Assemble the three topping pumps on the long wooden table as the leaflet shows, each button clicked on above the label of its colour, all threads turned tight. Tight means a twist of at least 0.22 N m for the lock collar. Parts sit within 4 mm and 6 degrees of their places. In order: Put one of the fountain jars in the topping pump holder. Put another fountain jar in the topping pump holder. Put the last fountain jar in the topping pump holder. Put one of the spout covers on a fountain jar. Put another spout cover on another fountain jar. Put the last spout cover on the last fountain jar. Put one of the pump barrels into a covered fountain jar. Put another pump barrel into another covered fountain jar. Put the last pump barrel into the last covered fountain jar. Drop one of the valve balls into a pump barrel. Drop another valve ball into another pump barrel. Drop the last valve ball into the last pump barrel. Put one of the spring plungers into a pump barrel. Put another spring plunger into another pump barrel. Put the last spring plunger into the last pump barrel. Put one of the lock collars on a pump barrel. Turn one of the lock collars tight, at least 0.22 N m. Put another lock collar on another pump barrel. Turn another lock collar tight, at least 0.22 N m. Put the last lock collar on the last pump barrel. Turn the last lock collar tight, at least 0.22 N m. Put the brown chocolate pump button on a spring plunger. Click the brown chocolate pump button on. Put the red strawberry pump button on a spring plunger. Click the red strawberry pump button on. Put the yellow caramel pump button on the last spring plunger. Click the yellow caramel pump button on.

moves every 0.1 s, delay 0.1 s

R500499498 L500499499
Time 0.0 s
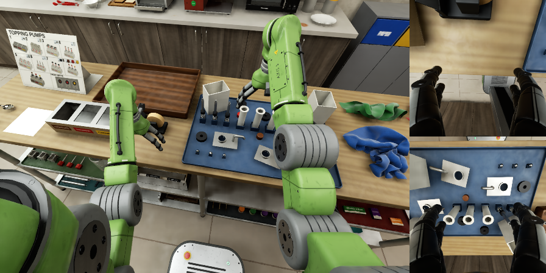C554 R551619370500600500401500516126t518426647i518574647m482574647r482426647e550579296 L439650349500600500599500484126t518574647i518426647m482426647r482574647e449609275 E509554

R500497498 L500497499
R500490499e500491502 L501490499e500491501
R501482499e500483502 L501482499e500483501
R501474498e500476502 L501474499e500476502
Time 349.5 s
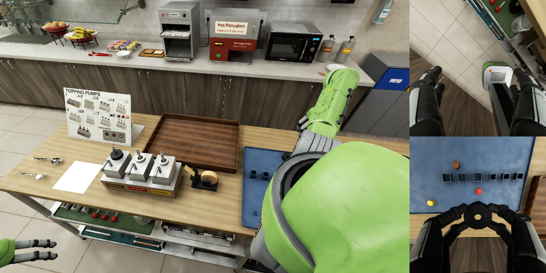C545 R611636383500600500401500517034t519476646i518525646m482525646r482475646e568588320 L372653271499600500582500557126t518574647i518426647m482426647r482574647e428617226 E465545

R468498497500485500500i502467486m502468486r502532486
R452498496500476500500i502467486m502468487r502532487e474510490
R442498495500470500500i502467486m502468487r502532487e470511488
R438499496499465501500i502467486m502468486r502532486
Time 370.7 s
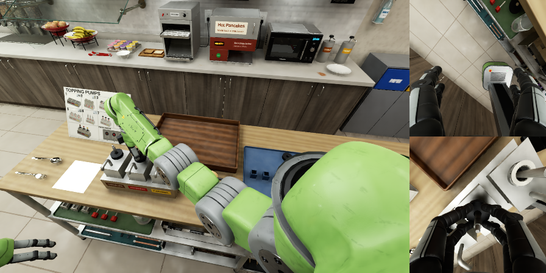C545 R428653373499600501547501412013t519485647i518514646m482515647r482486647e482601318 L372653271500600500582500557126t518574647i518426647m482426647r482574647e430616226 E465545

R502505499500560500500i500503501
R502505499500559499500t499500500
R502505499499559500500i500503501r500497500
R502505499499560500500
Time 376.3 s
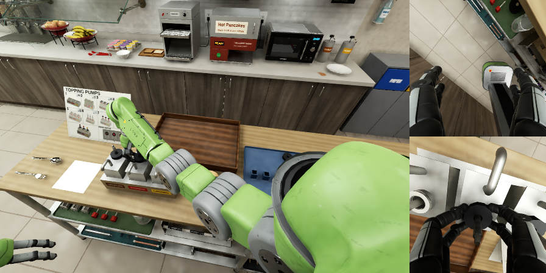C545 R429658372500600500400500490034t519476646i518526646m482526646r482475646e482605317 L372653270500600500582500557126t518574647i518426647m482426647r482574647e430616225 E465545

R502500498501524500500
R502499498500528500500
R502499499499529500500
R502499499500526500500
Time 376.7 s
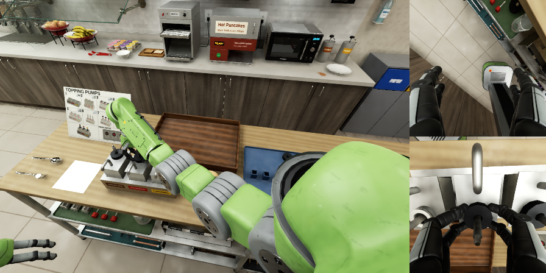C545 R428658372500600500403500526034t519476646i518526646m482526646r482475646e482606317 L372653271500600500582500557126t518574647i518426647m482426647r482574647e430616225 E465545

R503499499500522500500
R503499499500515500500
hold
hold
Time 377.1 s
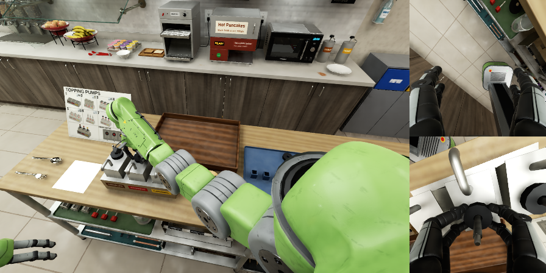C545 R428658372500600500411500545034t519476646i518526646m482526646r482475646e482606317 L372653271500600500582500557126t518574647i518426647m482426647r482574647e430616226 E465545

hold
Rt500511497i500482495m500482495r500517495
Rt500499500i500499500m500499500r500501500
Ri500501500m500501500r500499500
Rt500499500i500501500m500501500r500499500
Rt500499500i500501500m500501500r500499500
Rt500497500i500501500m500501500r500498500
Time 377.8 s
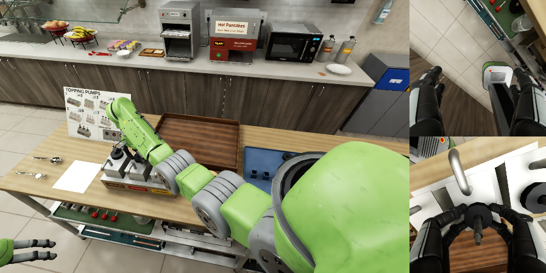C545 R428658372500600500411500546039t519474646i518529646m482529647r482473646e482606318 L372653271500600500582500557126t518574647i518426647m482426647r482574647e430616226 E465545

Rt500496500i500503500m500502500r500496500
hold
Rt500499500r500498500
hold
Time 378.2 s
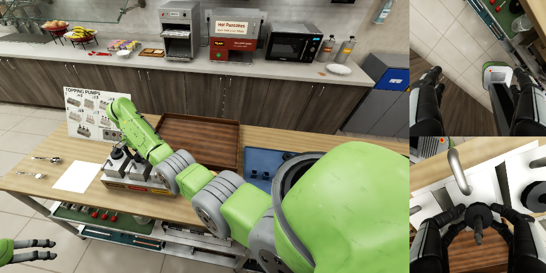C545 R429658372501600500411501546046t519470646i518532646m482531647r482469646e482606317 L372653271500600500582500557126t518574647i518426647m482426647r482574647e430616226 E465545

R502493499
R501483499i500499500
R501472499
R501465499
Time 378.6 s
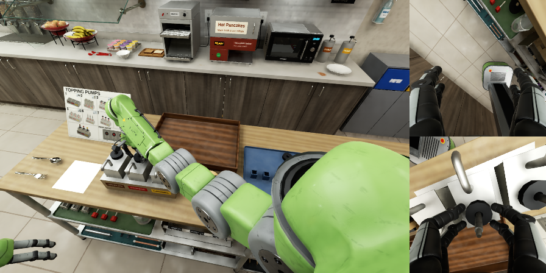C545 R429652372500600500411500546045t519470646i518532647m482531647r482469646e482604318 L372653271500600500582500557126t518574647i518426647m482426647r482574647e430616226 E465545

R502467498t500499500
R502474499t500498500r500499500
R502483499i500501500
R502488499500500500500t499499500
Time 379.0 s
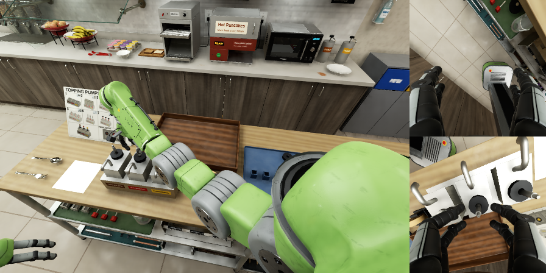C545 R428641372500600500411500546047t519469646i518531647m482531647r482469646e481599319 L372653271500600500582500557126t518574647i518426647m482426647r482574647e430616226 E465545

R502493499
hold
hold
hold
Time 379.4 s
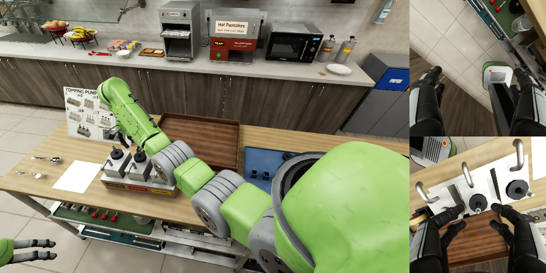C545 R429640372500600500411500546047t518469646i518532646m482531647r482468646e481598319 L372653271500600500582500557126t518574647i518426647m482426647r482574647e430616226 E465545

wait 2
B498498504
B491491513
B480481527
B469471541
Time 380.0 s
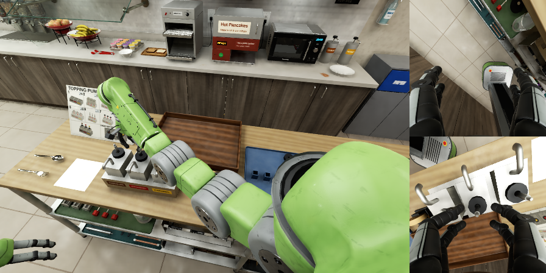C545 R430641372501600500411501546047t518469646i518532646m482531647r482468646e484598318 L374654270501600500582500557126t518574647i518426647m482426647r482574647e433615224 E465545

B462463551
B457458558
B455456561
B455456561
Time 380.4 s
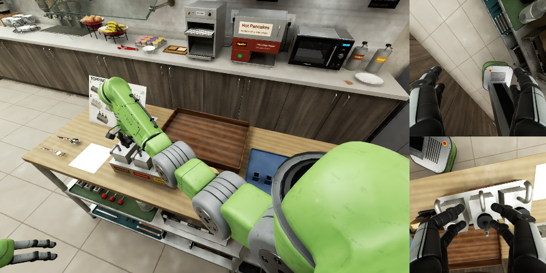C545 R429639373500600500411500546047t518469646i518532646m482531647r482468646e480599320 L373652271500600500582500557126t518574647i518426647m482426647r482574647e430616226 E465545

B460460555
B467467547
B476476535
B485486520
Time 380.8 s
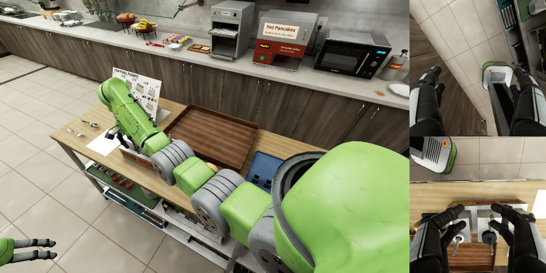C545 R428639373500600500411500546047t518469646i518532646m482531647r482468646e478598320 L371652271499600500582500557126t518574647i518426647m482426647r482574647e428616227 E465545

hold
hold
hold
hold
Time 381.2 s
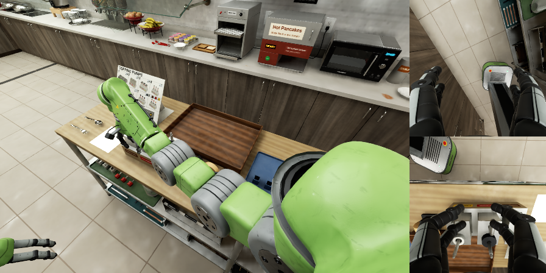C545 R428640373500600500411500546047t518469646i518532646m482531647r482468646e481598319 L372653271500600500582500557126t518574647i518426647m482426647r482574647e430616226 E465545

hold
hold
hold
hold
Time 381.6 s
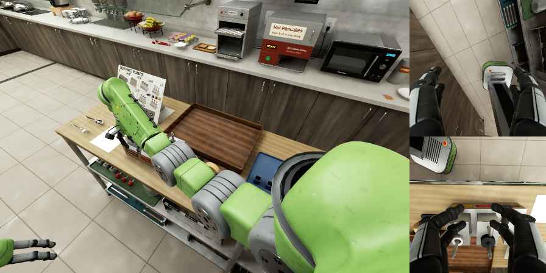C545 R428640372500600500411500546047t518469646i518532646m482531647r482468646e480598319 L372652270500600500582500557126t518574647i518426647m482426647r482574647e430616226 E465545

hold
hold
R515499499t500497500i500502500m500503500r500497500
R531499499t500494500i500505500m500506500r500495500
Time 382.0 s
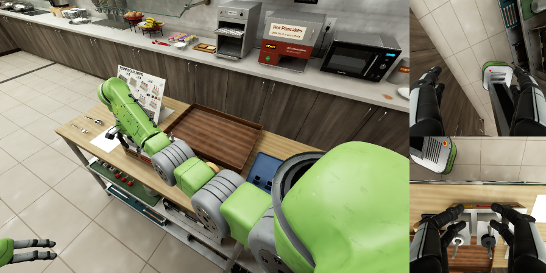C545 R431640372500600500411500546048t518468646i518532646m482532647r482468646e482599319 L372653271500600500582500557126t518574647i518426647m482426647r482574647e431616225 E465545

R548499499m500505500r500495500
R558499500
R564499500
R566500501
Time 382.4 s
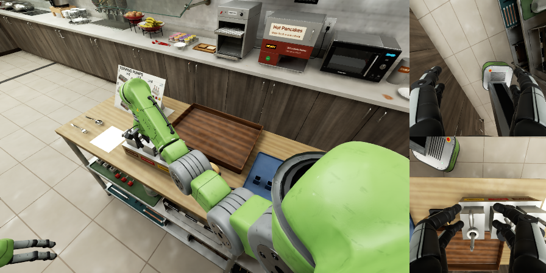C545 R451640373499600501411499546058t518463646i518537646m482536647r482464646e495606315 L372653271500600500582500557126t518574647i518426647m482426647r482574647e430616226 E465545

R567500503499501499500
R566500506
R565500509
R566500512
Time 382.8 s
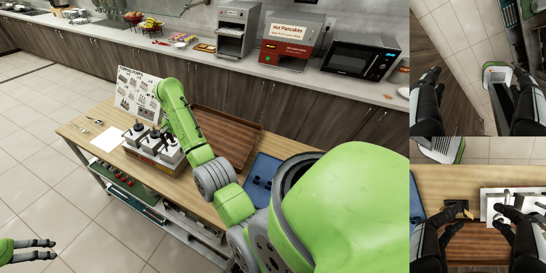C545 R477640375499600500412499547058t518463646i518537646m482537647r482463646e510606311 L372653271500600500582500557126t518574647i518426647m482426647r482574647e430616226 E465545

R566500514
R566500514500501499500
R566500513
R566499512
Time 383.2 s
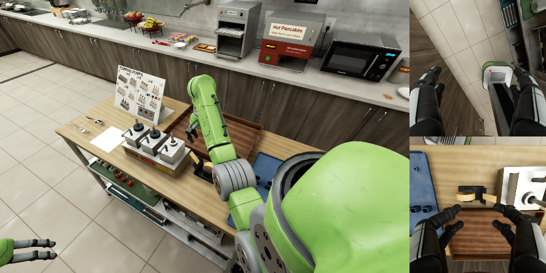C545 R504640381499600500412499548058t518463646i518537646m482537647r482463646e522605311 L372653271500600500582500557126t518574647i518426647m482426647r482574647e430616226 E465545

R565499509
R565499506500501499500
R565499503
R565499500
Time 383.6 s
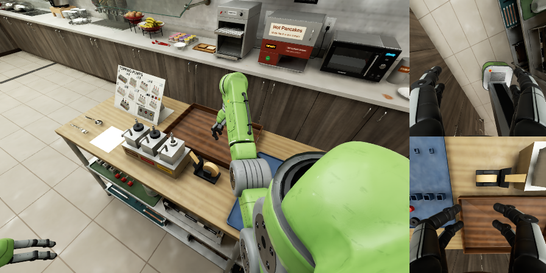C545 R530640384499600500412499548058t518463646i518537646m482537647r482463646e532604312 L372653271500600500582500557126t518574647i518426647m482426647r482574647e429616226 E465545

R565499496
R565499493
R564499489500501499500
R563500486
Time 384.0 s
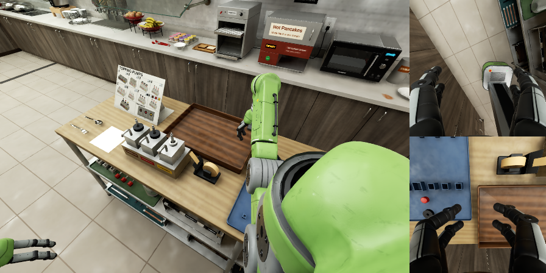C545 R557640382499600500413499549058t518463646i518537646m482537647r482463646e543603311 L372653271500600500582500557126t518574647i518426647m482426647r482574647e429616226 E465545

R563500483
R562499482
R563499484
R564499488
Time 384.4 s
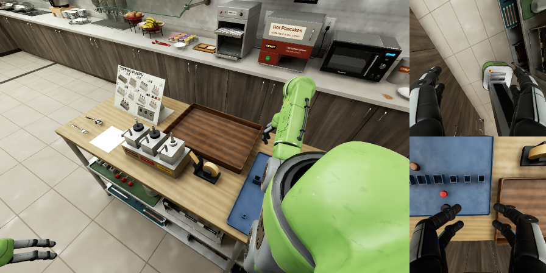C545 R583640376499600500413500549058t518463646i518537646m482537647r482463646e553602309 L372653271500600500582500557126t518574647i518426647m482426647r482574647e429616226 E465545

R565499493500501499500
R564500497
R563508499
R559518499
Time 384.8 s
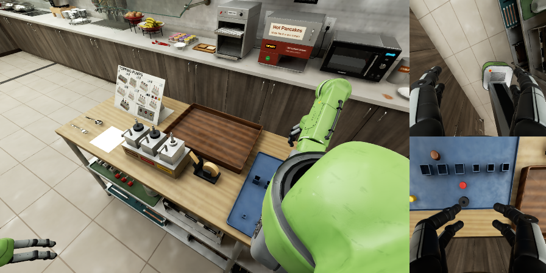C545 R609641374499600499413500550058t518463646i518537646m482537647r482463646e567599313 L372653271500600500582500557126t518574647i518426647m482426647r482574647e429616226 E465545

R545534499
R530548499
R514557499
R503557499502501499500
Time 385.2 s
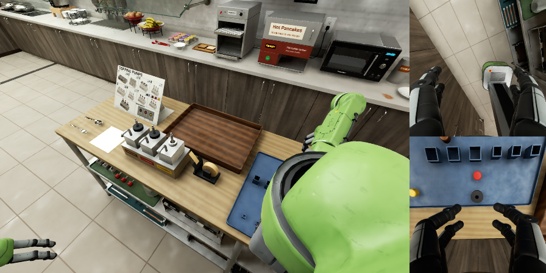C545 R623659374499600499413500550058t518463646i518537646m482537647r482463646e575606315 L371652271500600500582500557126t518574647i518426647m482426647r482574647e428616226 E465545

R498547499
R498535499
R499521500
R499513499
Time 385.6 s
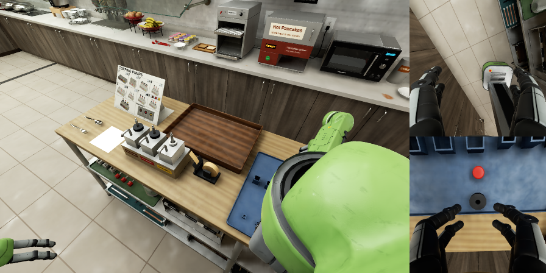C545 R623675374499600500414500550058t518463646i518537646m482537647r482463646e575613314 L372653271500600500582500557126t518574647i518426647m482426647r482574647e429616226 E465545

R499505499
hold
R499499499
hold
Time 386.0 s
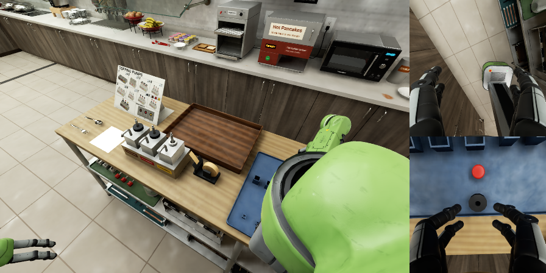C545 R623677374500600500414500550058t518463646i518537646m482537647r482463646e574613314 L372653271500600500582500557126t518574647i518426647m482426647r482574647e429616226 E465545

hold
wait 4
R499498498
Re501479502
hold
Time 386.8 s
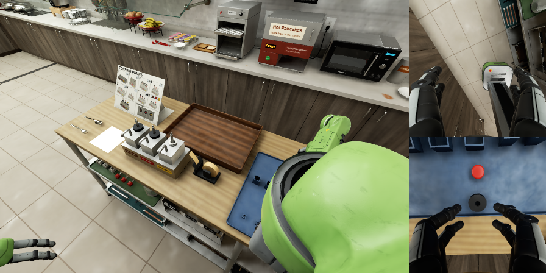C545 R623676374500600500414500550058t518463646i518537646m482537647r482463646e574614314 L372653271500600500582500557126t518574647i518426647m482426647r482574647e429616226 E465545

hold
R500512498
R500525498500499500500
R499534498
R500534499
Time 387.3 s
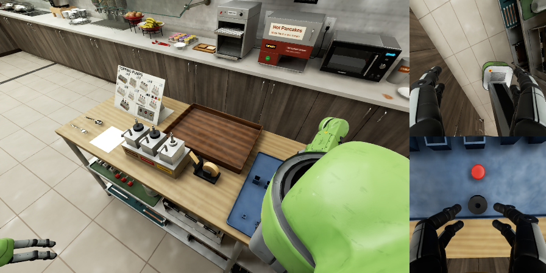C545 R623683374500600500413500550058t518463646i518537646m482537647r482463646e574615315 L372653271500600500582500557126t518574647i518426647m482426647r482574647e429616226 E465545

R500528499
R500519499
R499511499
R499506498
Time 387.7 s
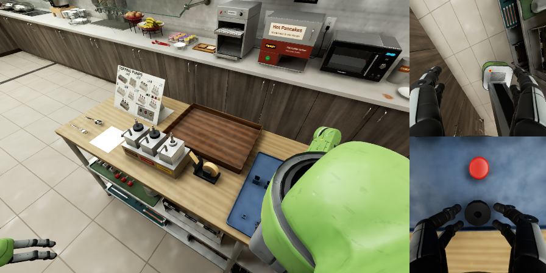C545 R623694374500600500413500550058t518463646i518537646m482537647r482463646e575616315 L372653271500600500582500557126t518574647i518426647m482426647r482574647e429616226 E465545

hold
R500500498
hold
hold
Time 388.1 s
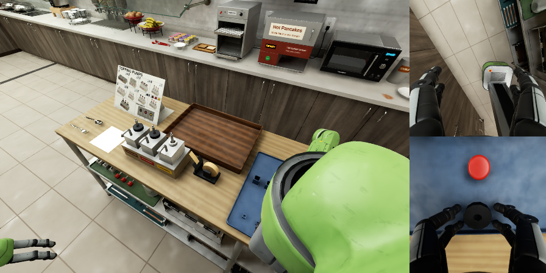C545 R623695374500600500413500550058t518463646i518537646m482537647r482463646e575617315 L372653271500600500582500557126t518574647i518426647m482426647r482574647e429616226 E465545

hold
Rt500505500i500495500m500494500r500505500
Rt500511500i500489500m500489500r500511500
Rt500512500i500488500m500488500r500512500
Ri500492500m500493500r500507500
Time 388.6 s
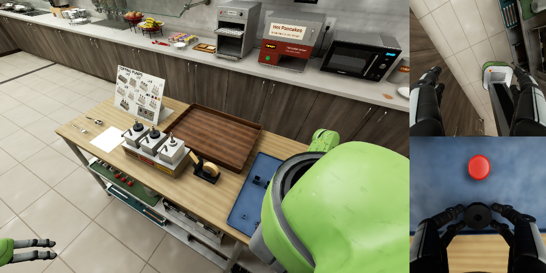C545 R623695374500600500413500550040t518472646i518528647m482528647r482472647e575617315 L372653271500600500582500557126t518574647i518426647m482426647r482574647e429616226 E465545

Rt500505499i500491498m500491498r500509498
Rt500513496i500480493m500478492r500521493
Rt500522491i500468486m500466485r500532486
Rt500522491i500468486m500467485r500533486
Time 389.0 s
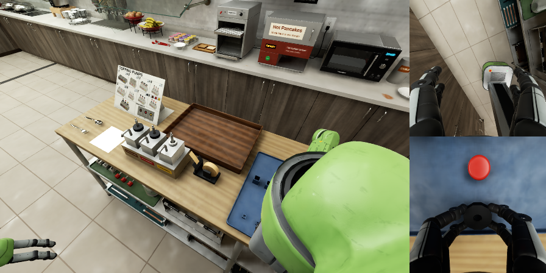C545 R623695374500600500413500550034t518474646i518525646m482525646r482474646e575617315 L372653271500600500582500557126t518574647i518426647m482426647r482574647e429616226 E465545

Ri500470487m500468486
hold
R500491499
R500479499
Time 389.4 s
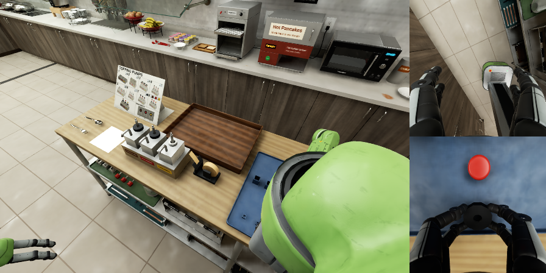C545 R623694374500600500413500550033t519475645i518525645m482525646r482475646e575617315 L372653271500600500582500557126t518574647i518426647m482426647r482574647e429616226 E465545

R500463499
R499449498
R499439498
R500434499
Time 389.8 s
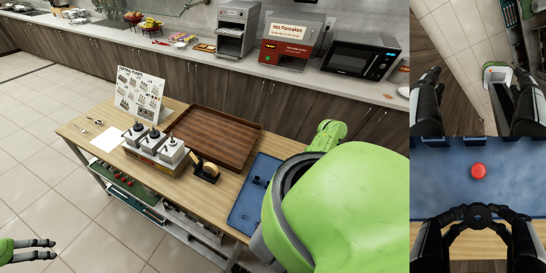C545 R623676374500600501413500550033t519475645i518525645m482525646r482475646e573615313 L372653271500600500582500557126t518574647i518426647m482426647r482574647e429616226 E465545

R500433499
R499433499499499501500
R491435500499495501500
R480438502499487500500
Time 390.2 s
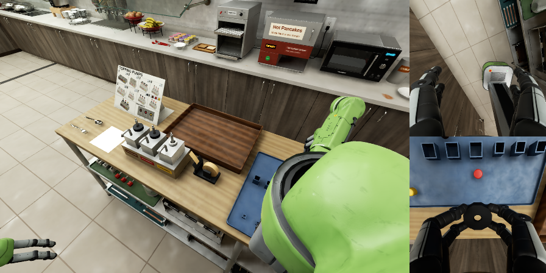C545 R622649374500600501412500548033t519475645i518525645m482525646r482475646e574603315 L372653271500600500582500557126t518574647i518426647m482426647r482574647e429616226 E465545

R464451504499477500500
R449468506499468500500
R438484507499461501500
R434494508498458501500
